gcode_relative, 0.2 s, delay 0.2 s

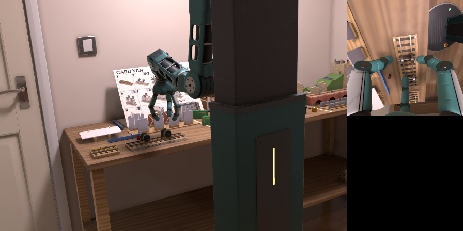R 435 -23 102, -1 1 -100, -75 66 1, 62, tips 0 -39 152, 34 19 153, -34 20 152. Base. Camera -787 611 436, 85 -46 -24, -49 -87 -7

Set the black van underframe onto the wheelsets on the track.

G91 G1 X5.9 Y-34.2 Z23.6 A-0.5 B-0.5 C-8.1 S113.1
M100 (thumb) 0.0 -11.2 0.1
M100 (index) 9.4 4.9 -0.8
M100 (middle) -9.2 4.8 0.1
